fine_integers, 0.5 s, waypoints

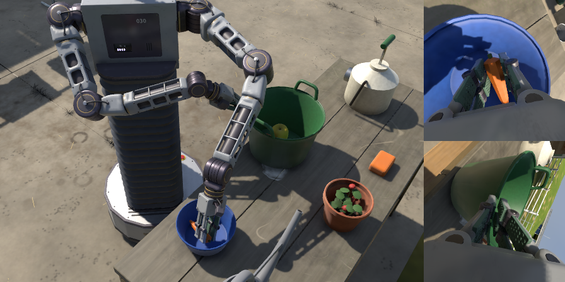R 317 421 214, -4 81 -58, 12 58 80, 7. L 774 231 60, 46 -21 -87, 38 -84 40, 28. Camera 1501 167 1271, -69 7 -72, 9 100 2
31722,42068,21363,-1390,-27071,-13884,697,77384,23074,5994,26734,6790,5785,2846

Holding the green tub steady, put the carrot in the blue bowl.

31685,41980,21279,-1312,-27030,-13964,43,77797,22852,4040,26749,6771,5814,3907
